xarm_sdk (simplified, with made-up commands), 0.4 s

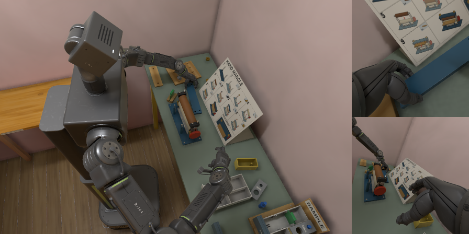R 483 -119 1093, -10 42 -90, 56 78 29, 67, tips 13 0 105, 20 79 106, 5 79 106, -8 34 55, -18 33 50. L 480 486 864, 1 -21 -98, -100 -6 0, 46, tips 14 -7 105, 21 -66 105, 6 -66 105, -8 -35 47, -18 -35 43. Base. Camera 242 -515 2050, 8 54 -83, 99 -10 3
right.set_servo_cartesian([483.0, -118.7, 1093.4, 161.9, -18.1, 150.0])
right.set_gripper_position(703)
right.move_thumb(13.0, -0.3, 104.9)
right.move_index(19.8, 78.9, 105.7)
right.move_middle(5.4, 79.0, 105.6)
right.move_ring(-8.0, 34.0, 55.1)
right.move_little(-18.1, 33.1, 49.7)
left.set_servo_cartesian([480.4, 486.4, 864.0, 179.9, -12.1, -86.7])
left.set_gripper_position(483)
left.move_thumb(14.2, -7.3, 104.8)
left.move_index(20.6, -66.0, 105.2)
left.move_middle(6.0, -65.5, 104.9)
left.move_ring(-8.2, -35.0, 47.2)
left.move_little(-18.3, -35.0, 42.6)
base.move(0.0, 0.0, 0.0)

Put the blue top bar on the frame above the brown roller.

right.set_servo_cartesian([482.9, -118.9, 1093.4, 161.9, -18.2, 150.0])
right.set_gripper_position(707)
right.move_index(19.8, 79.1, 105.7)
right.move_middle(5.4, 79.1, 105.6)
right.move_ring(-8.0, 34.0, 55.0)
right.move_little(-17.9, 33.2, 49.5)
left.set_servo_cartesian([483.7, 493.8, 864.9, 179.8, -12.1, -89.2])
left.set_gripper_position(328)
left.move_thumb(14.9, -44.3, 95.7)
left.move_index(18.7, -46.8, 101.1)
left.move_middle(5.1, -47.5, 99.7)
left.move_ring(-8.3, -34.3, 47.9)
left.move_little(-18.0, -35.0, 42.6)
base.move(-0.1, 0.0, 0.0)
